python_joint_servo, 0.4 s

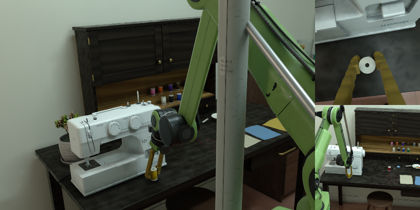R joints -80 52 156 4 71 -14, 161 759 34, -3 34 -94, 100 5 -1, 27. Torso joints 313. Camera -436 -172 649, 54 79 -30, 82 -58 -5
arm.servo_j([-1.392, 0.910, 2.719, 0.076, 1.232, -0.238])
arm.gripper.move(0.027)
torso.move(0.313)

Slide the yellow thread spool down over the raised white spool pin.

arm.servo_j([-1.394, 0.768, 2.603, 0.075, 1.231, -0.237])
arm.gripper.move(0.000)
